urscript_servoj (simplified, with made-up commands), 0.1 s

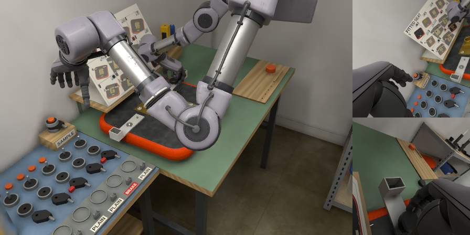R joints 31 -3 30 -15 -97 163, 420 -301 77, 0 0 -100, -92 -39 0, 37, tips 14 20 124, 23 72 125, 5 72 125, -12 43 56, -28 40 51. L joints 10 36 124 52 -89 -18, 475 325 405, 6 7 -100, -74 67 0, 96, tips 15 12 123, 26 -105 124, 5 -106 125, -16 -106 122, -40 -102 103. Torso joints 658. Base. Camera -11 948 893, 25 -74 -62, -95 -30 -3
right: servoj([0.5493, -0.0591, 0.5207, -0.2604, -1.6905, 2.8381])
right: rq_move(155)
right: set_thumb([0.014, 0.020, 0.124])
right: set_index([0.023, 0.072, 0.125])
right: set_middle([0.005, 0.072, 0.125])
right: set_ring([-0.012, 0.043, 0.056])
right: set_little([-0.028, 0.040, 0.051])
left: servoj([0.1734, 0.6214, 2.1611, 0.9125, -1.5605, -0.3094])
left: rq_move(0)
left: set_thumb([0.015, 0.012, 0.123])
left: set_index([0.026, -0.105, 0.124])
left: set_middle([0.005, -0.106, 0.125])
left: set_ring([-0.016, -0.106, 0.122])
left: set_little([-0.040, -0.102, 0.103])
set_torso([0.658])
set_base([0.000, 0.000, 0.0000])

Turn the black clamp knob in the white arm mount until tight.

right: servoj([0.5497, -0.0591, 0.5197, -0.2606, -1.6902, 2.8381])
right: rq_move(124)
right: set_thumb([0.015, 0.015, 0.124])
right: set_index([0.024, 0.078, 0.125])
right: set_middle([0.005, 0.078, 0.125])
right: set_ring([-0.012, 0.042, 0.061])
right: set_little([-0.028, 0.039, 0.055])
set_base([0.000, 0.000, 0.0001])
